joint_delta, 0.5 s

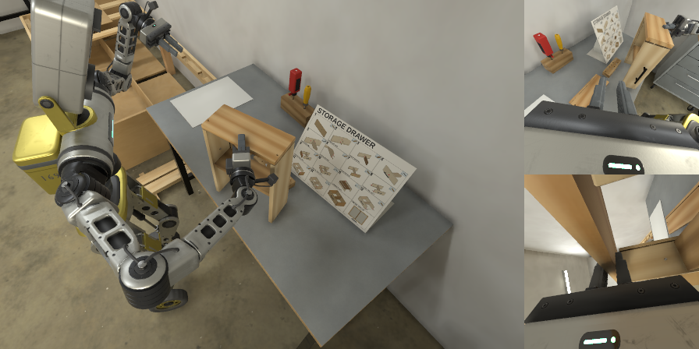R joints 105 64 -117 105 22 40 156, 468 -116 362, 22 97 1, 1 1 -100, 15. L joints 5 56 52 121 110 -96 -16, 340 348 411, 62 -64 -46, -72 -69 0, 20. Torso joints 449. Base. Camera 359 -710 1001, 17 57 -80, 96 -28 0

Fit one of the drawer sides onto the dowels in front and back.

R512500491499490499518520
